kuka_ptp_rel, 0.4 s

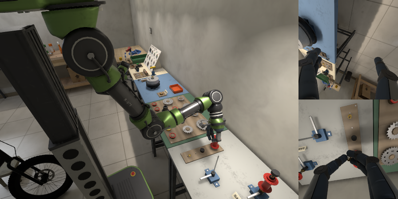R joints 3 18 82 140 105 94, 559 -309 976, 1 1 -100, 26 96 1, 1, tips 0 -10 145, 12 5 145, -12 10 147. L joints 47 6 93 -28 -99 -44, 377 610 954, 33 34 -88, -94 6 -33, 126, tips 0 75 145, 12 -74 147, -12 -74 147. Torso joints 784. Camera 61 -650 1620, 33 76 -56, 89 -44 -8

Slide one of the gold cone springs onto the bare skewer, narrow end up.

R: PTP_REL {A1 7.54, A2 -3.74, A3 13.76, A4 -1.03, A5 0.26, A6 -15.78}
R: GRIP(0.0)
